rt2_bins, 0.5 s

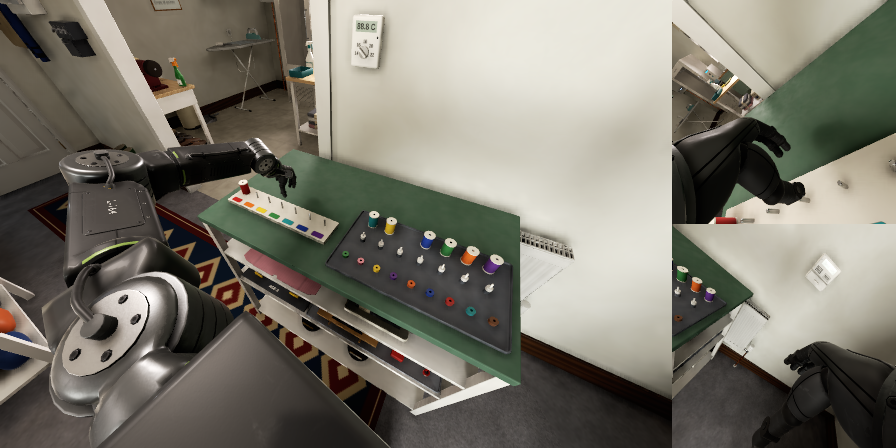R 375 -426 283, 0 0 -100, 100 0 0, 81, tips 13 -10 103, 18 89 104, 3 90 105, -11 90 102, -24 88 86. L 505 559 91, 0 1 -100, -93 -37 0, 42, tips 13 -12 104, 20 -67 106, 5 -66 105, -9 -34 55, -18 -33 50. Base. Head 38 46. Camera 115 50 560, 55 43 -72, 61 -79 0

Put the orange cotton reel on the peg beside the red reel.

0 128 128 128 128 128 128 0 128 128 128 128 128 128 128 128 128 128 128 128 128 128 128 152 36 129 128 129 105 121 128 128 128 128 128 128 128 128 128 128 128 128 128 128 128 128 128 128 128 128
